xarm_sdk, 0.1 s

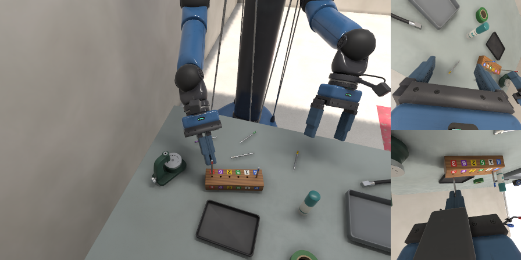R 642 66 93, 62 53 -58, -64 77 0, 3. L 462 320 114, 61 3 -79, 51 -77 37, 94. Camera 946 198 610, -56 -31 -76, -42 91 -6
right.set_servo_cartesian([642.0, 66.3, 93.3, 179.9, 54.6, -140.1])
right.set_gripper_position(30)
left.set_servo_cartesian([462.5, 319.6, 114.5, 154.9, -29.4, 46.4])
left.set_gripper_position(850)

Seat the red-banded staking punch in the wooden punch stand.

right.set_servo_cartesian([642.2, 66.4, 87.9, 179.8, 54.5, -140.1])
right.set_gripper_position(3)
left.set_servo_cartesian([462.5, 319.5, 114.5, 154.9, -29.3, 46.4])
